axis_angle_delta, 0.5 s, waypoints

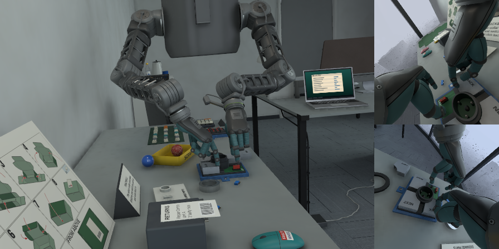R 613 -106 56, -5 -18 -98, 29 94 -19, 0, tips 32 78 94, 29 110 122, 5 40 64, -10 38 59. L 612 13 65, 0 0 -100, -100 1 0, 32, tips 15 -14 124, 15 -78 125, 7 -44 74, -10 -40 66. Base. Camera 1637 -175 391, -98 5 -21, 6 99 -8

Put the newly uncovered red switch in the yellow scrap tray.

right position: -0.7 -0.4 -1.5; rotation: -0.95 0.30 0.01 3.4; thumb: 0.0 0.0 0.0; index: -0.1 -0.6 0.2; ring: 0.0 -0.1 0.0
left position: -0.2 0.1 -1.6; rotation: -0.36 0.91 -0.21 0.1; gripper: 2.1; thumb: 0.0 -0.7 0.0; index: 0.0 0.8 0.0; middle: 0.0 0.0 0.0; ring: 0.0 0.0 0.0
